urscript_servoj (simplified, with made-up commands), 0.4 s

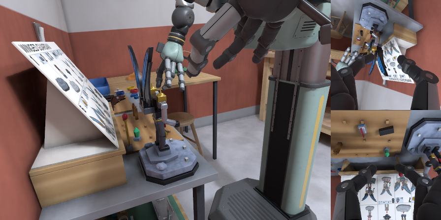R joints 116 16 -114 123 -67 -13 101, 493 -35 185, 42 5 -91, -7 100 2, 34, tips 0 -27 145, 23 102 129, 0 25 146, -23 100 131. L joints 124 77 -115 96 -66 37 -37, 547 370 304, 26 -61 -75, 92 40 -1, 44, tips 0 32 145, 23 -103 129, 0 -30 147, -23 -102 129. Torso joints 747. Base. Camera 706 629 345, -29 -89 -34, -94 34 -8
right: servoj([2.0207, 0.2777, -1.9872, 2.1510, -1.1656, -0.2213, 1.7627])
right: rq_move(186)
right: set_thumb([0.000, -0.027, 0.145])
right: set_index([0.023, 0.102, 0.129])
right: set_middle([0.000, 0.025, 0.146])
right: set_ring([-0.023, 0.100, 0.131])
left: servoj([2.1674, 1.3386, -2.0041, 1.6680, -1.1446, 0.6527, -0.6371])
left: rq_move(167)
left: set_thumb([0.000, 0.032, 0.145])
left: set_index([0.023, -0.103, 0.129])
left: set_middle([0.000, -0.030, 0.147])
left: set_ring([-0.023, -0.102, 0.129])
set_torso([0.747])
set_base([0.000, 0.000, 0.0000])

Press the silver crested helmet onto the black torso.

right: servoj([1.8959, 0.3916, -2.1185, 2.2960, -1.1424, -0.5386, 1.7519])
right: rq_move(185)
right: set_thumb([0.000, -0.028, 0.145])
right: set_middle([0.000, 0.025, 0.147])
right: set_ring([-0.023, 0.104, 0.128])
left: servoj([2.1664, 1.3387, -2.0050, 1.6666, -1.1442, 0.6529, -0.6387])
left: set_middle([0.000, -0.029, 0.146])
left: set_ring([-0.023, -0.102, 0.130])
set_base([0.000, 0.000, 0.0001])
